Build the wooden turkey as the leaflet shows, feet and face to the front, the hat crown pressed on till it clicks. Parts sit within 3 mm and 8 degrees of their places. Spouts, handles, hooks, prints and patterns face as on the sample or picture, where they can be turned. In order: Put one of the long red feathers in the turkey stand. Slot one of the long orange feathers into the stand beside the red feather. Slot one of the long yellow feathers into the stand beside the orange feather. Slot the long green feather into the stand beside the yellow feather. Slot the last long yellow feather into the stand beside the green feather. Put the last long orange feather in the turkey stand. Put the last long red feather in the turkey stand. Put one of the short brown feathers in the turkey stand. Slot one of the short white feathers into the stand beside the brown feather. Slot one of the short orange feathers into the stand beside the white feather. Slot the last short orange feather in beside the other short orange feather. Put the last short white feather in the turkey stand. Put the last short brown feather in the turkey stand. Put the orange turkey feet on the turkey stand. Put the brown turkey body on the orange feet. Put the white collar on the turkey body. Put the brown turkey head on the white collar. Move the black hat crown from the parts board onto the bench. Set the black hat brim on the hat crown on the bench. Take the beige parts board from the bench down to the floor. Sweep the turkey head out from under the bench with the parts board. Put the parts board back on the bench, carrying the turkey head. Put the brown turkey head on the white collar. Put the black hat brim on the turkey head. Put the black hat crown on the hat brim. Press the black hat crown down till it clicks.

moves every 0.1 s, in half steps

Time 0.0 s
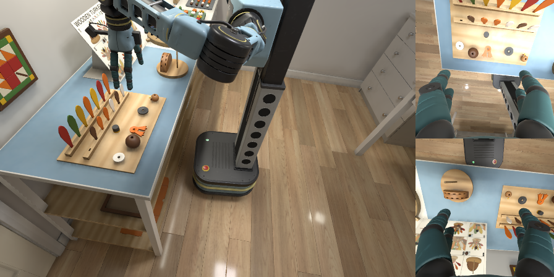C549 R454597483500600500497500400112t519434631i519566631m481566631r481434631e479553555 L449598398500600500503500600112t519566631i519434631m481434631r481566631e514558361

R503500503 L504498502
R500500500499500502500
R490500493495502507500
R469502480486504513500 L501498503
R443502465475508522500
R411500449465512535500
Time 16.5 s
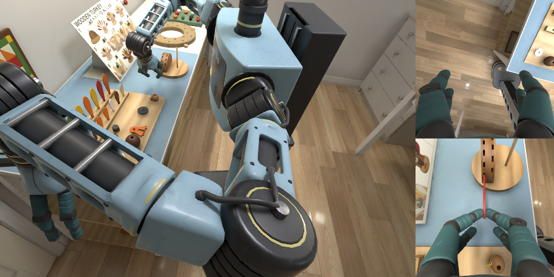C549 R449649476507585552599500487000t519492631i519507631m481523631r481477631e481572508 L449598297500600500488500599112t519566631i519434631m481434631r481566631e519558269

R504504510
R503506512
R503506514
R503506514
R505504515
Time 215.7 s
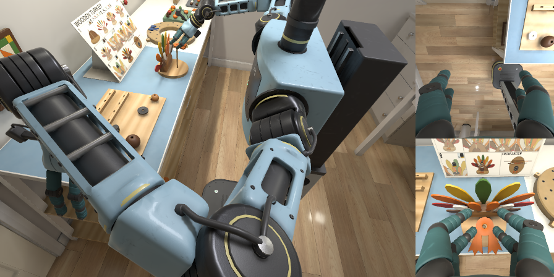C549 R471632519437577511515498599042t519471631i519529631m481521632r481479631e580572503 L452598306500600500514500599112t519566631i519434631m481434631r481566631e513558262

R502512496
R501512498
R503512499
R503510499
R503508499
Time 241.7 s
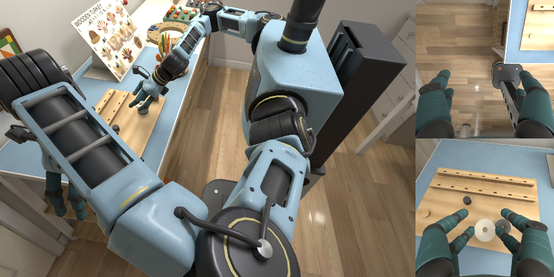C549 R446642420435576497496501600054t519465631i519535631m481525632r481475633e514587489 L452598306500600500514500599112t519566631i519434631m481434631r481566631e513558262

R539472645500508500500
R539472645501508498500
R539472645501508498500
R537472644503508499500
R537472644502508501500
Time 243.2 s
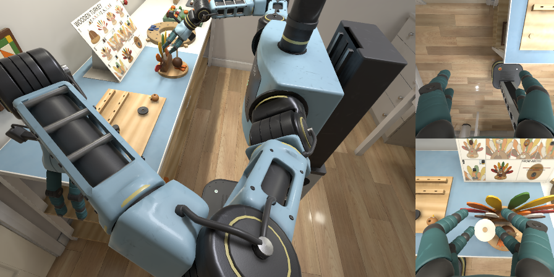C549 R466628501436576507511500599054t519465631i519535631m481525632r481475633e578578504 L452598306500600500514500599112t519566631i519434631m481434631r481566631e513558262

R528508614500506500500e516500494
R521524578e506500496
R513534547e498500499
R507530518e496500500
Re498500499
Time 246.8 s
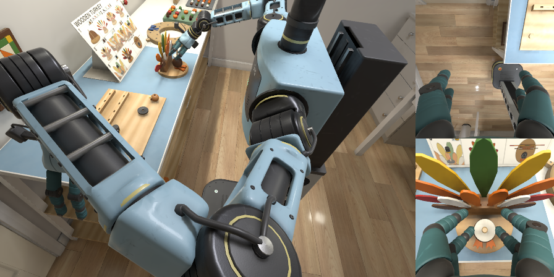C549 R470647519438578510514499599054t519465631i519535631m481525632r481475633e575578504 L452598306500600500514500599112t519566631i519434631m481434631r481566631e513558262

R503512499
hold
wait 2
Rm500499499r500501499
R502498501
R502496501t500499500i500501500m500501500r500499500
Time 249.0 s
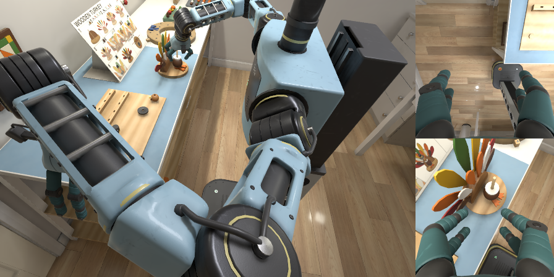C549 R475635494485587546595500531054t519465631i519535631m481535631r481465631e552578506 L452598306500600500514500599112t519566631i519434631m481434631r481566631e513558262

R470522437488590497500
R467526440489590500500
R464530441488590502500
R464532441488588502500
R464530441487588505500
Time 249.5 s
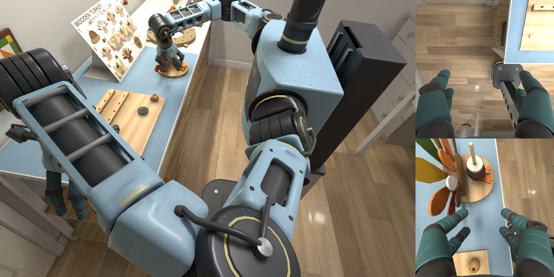C549 R469641482513591539596499471054t519465631i519535631m481535631r481465631e529580499 L452598306500600500514500599112t519566631i519434631m481434631r481566631e513558262

R464528441489588506500
R464526441490588509500
R465526439490588509500
R467524440491590511500
R467520438493590512500
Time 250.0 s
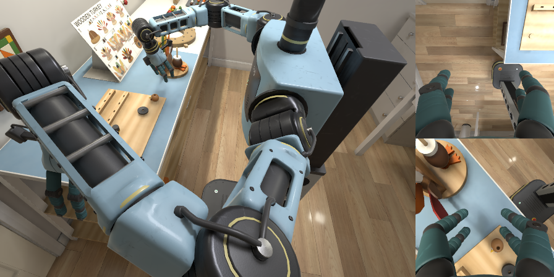C549 R462646470526594521562500422054t519465631i519535631m481535631r481465631e517585491 L452598306500600500514500599112t519566631i519434631m481434631r481566631e513558262

R470516437495590513500e470512472
R471514436495588513500
R473514434496588514500
R473514436498586514500
R478518443499576513500
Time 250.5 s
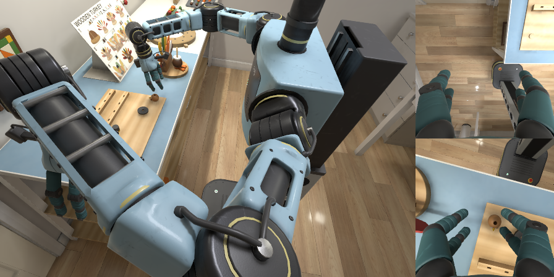C549 R456649458526597504513501401054t519465631i519535631m481535631r481465631e512588487 L452598306500600500514500599112t519566631i519434631m481434631r481566631e513558262

R482518455500562511500
R491516470499540508500
R495508485
R500502496499508502500
hold
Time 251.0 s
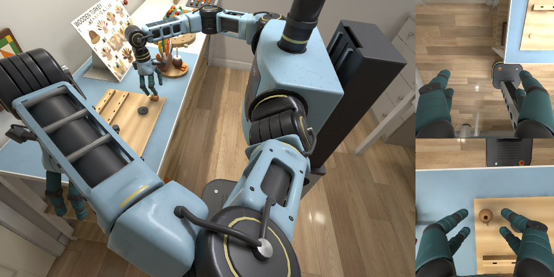C549 R453652452521598497485501401054t519465631i519535631m481535631r481465631e511589485 L452598306500600500514500599112t519566631i519434631m481434631r481566631e513558262

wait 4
R504500502
hold
hold
hold
R500516500499502502500t500505500i500495500m500495500r500505500
R496534498
R497550497t500505500i500495500m500495500r500505500
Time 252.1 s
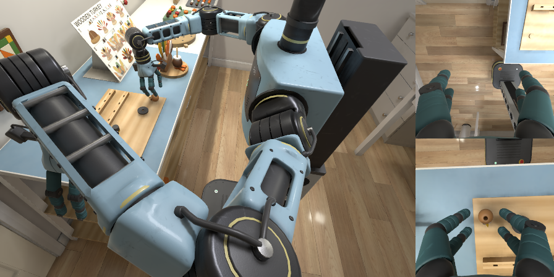C549 R453654452521598497484500401048t519468631i519532631m481532631r481468631e511590485 L452598306500600500514500599112t519566631i519434631m481434631r481566631e513558262

R499554497t500505500i500495500m500495500r500505500
R501552498t500505500i500495500m500495500r500505500
R502544501t500507499i500488498m500488498r500512498
R502530501t500501500i500498500m500498500r500502500
R502516501
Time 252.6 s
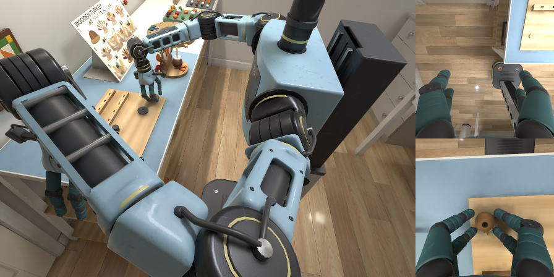C549 R453664452521598497484500401032t519475631i519523630m481523631r481477630e511594483 L452598306500600500514500599112t519566631i519434631m481434631r481566631e513558262

hold
hold
hold
hold
Rt500511500i500490500m500490500r500510500
hold
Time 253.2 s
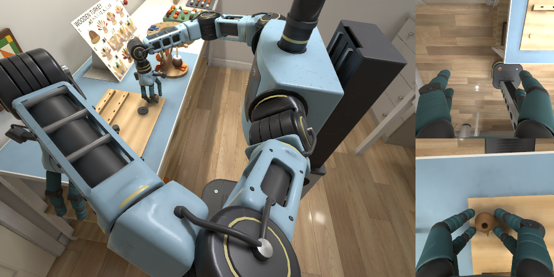C549 R453664451520598497484500401026t519479631i519522631m481522631r481478631e511594483 L452598306500600500514500599112t519566631i519434631m481434631r481566631e513558262

Ri500491500
Rm500496500r500504500
hold
Rt500501500i500498500m500497500r500502500
Ri500497500m500496500r500503500
Rt500502501m500495499r500504500
Rt500503500i500496499r500504499
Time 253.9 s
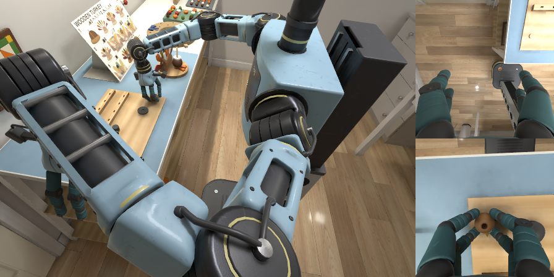C549 R453664451520598497484500401015t519484632i519515632m481515632r481484632e511594483 L452598306500600500514500599112t519566631i519434631m481434631r481566631e513558262

Rm500496498
Rm500497497r500504497
Rt499503498i500496498r500504497
hold
hold
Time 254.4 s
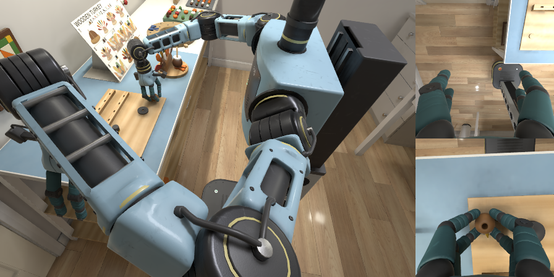C549 R453664451520598497484500401014t518485631i519515631m481515630r481485630e511594483 L452598306500600500514500599112t519566631i519434631m481434631r481566631e513558262

R505480504500496500500
R506462507500490500500
R511450515500476500500
R515448521500462500500
R517452527500452500500
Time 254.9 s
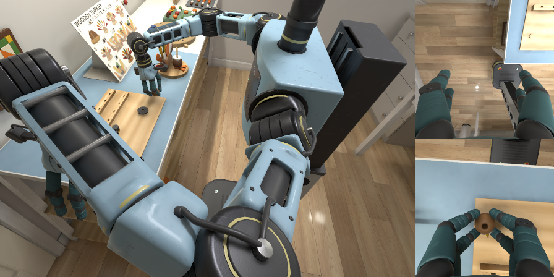C549 R454658453520598499494500400014t518485631i519515631m481515630r481485630e512592485 L452598306500600500514500599112t519566631i519434631m481434631r481566631e513558262

R520456530500448500500
R520458530500448500500
R519460532500448500500
R520460530500446500500
R520460530500446500500
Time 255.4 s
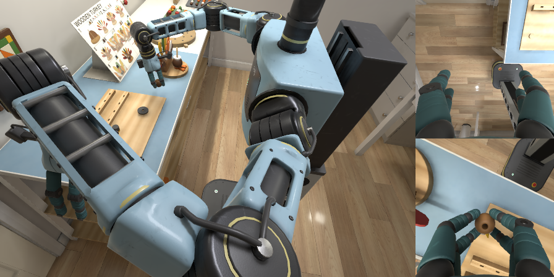C549 R458649460519598507533500405014t518485631i519515631m481515630r481485630e515588490 L452598306500600500514500599112t519566631i519434631m481434631r481566631e513558262

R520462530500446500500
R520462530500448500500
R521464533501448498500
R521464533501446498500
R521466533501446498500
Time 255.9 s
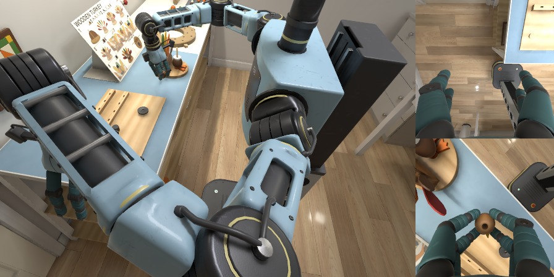C549 R461642466515598513564500423014t518485631i519515631m481515630r481485630e520584494 L452598306500600500514500599112t519566631i519434631m481434631r481566631e513558262

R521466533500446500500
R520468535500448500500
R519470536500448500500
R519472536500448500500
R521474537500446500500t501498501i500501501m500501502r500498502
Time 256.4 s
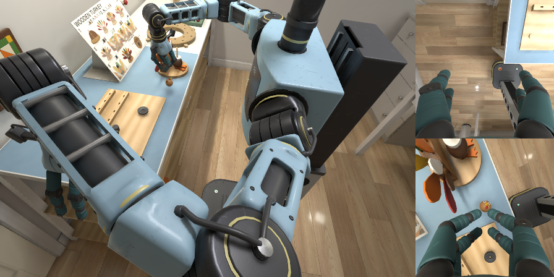C549 R464636473510598517587500451009t518487630i519512630m481513629r481488629e527581498 L452598306500600500514500599112t519566631i519434631m481434631r481566631e513558262

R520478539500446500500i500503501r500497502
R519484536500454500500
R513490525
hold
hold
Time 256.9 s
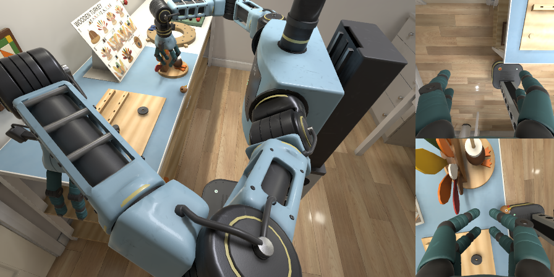C549 R467634478505598519596500473014t519485631i519515631m481515631r481485631e533580501 L452598306500600500514500599112t519566631i519434631m481434631r481566631e513558262

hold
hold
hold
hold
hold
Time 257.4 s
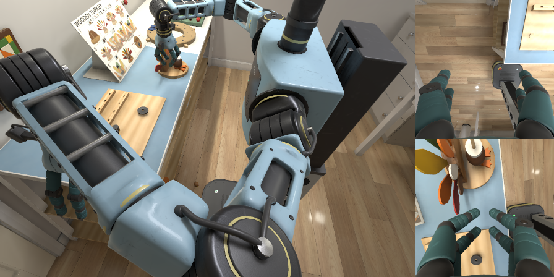C549 R467634479505598519596500473014t519484631i519515631m481515631r481485631e533580501 L452598306500600500514500599112t519566631i519434631m481434631r481566631e513558262

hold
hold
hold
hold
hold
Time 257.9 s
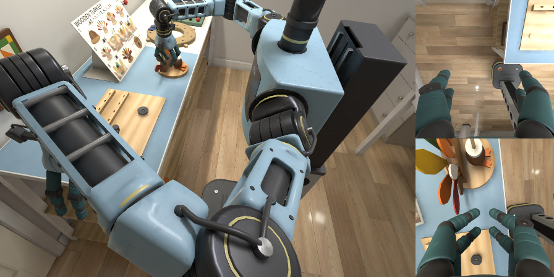C549 R467634479505598519596500473014t519484631i519515631m481515631r481485631e533580501 L452598306500600500514500599112t519566631i519434631m481434631r481566631e513558262

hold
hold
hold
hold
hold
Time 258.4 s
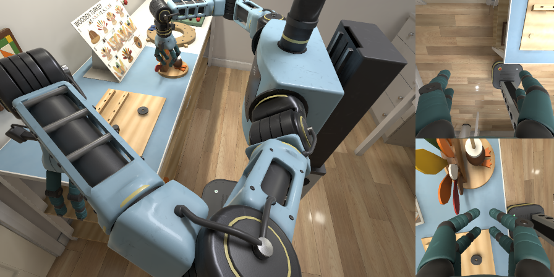C549 R467634479505598519596500473014t519484631i519515631m481515631r481485631e533580501 L452598306500600500514500599112t519566631i519434631m481434631r481566631e513558262

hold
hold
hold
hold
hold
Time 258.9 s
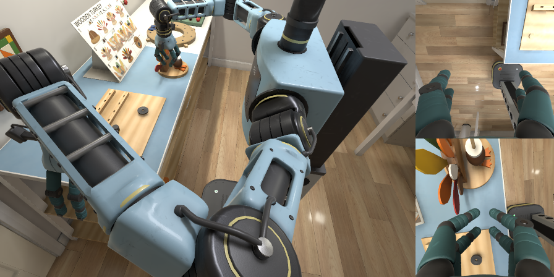C549 R467634479505598519596500473014t519484631i519515631m481515631r481485631e533580501 L452598306500600500514500599112t519566631i519434631m481434631r481566631e513558262

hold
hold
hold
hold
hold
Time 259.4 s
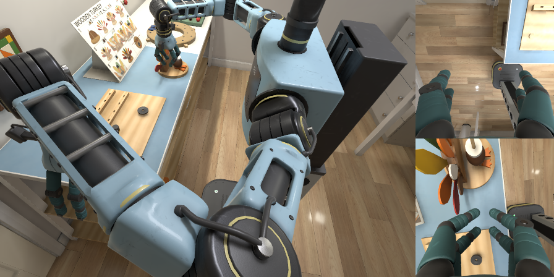C549 R467634479505598519596500473014t519484631i519515631m481515631r481485631e533580501 L452598306500600500514500599112t519566631i519434631m481434631r481566631e513558262

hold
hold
R503498499t500499500i500501500m500501500r500499500
R508498492497510501500t500487500i500513500m500513500r500487500
R513498484497522501500t500476500i500525500m500525500r500475500
R519508475495534502500t500470500i500531500m500531500r500469500
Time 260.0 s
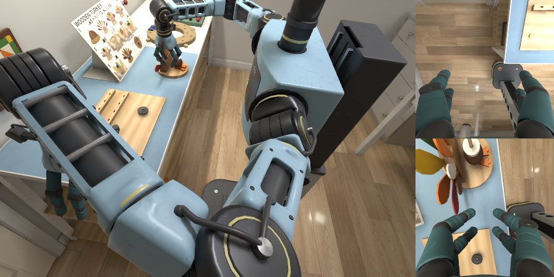C549 R468634478506598518595500469037t519472632i519526631m481526632r481474631e533580501 L452598306500600500514500599112t519566631i519434631m481434631r481566631e513558262

R523520471495542502500m500523499
R527530466494548504500
R530534465494550504500
R531534463494550504500i500502500
R533532462494550504500
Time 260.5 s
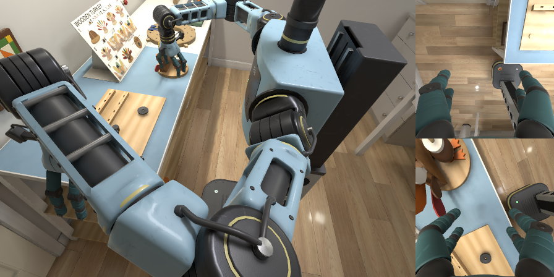C549 R472638472508599513583501444081t519451631i519548631m481548631r481452631e535582502 L452598306500600500514500599112t519566631i519434631m481434631r481566631e513558262

R536528461494550504500
R538526462494550504500
R541522461494550504500
R542518461494550504500
R546514463495550507500
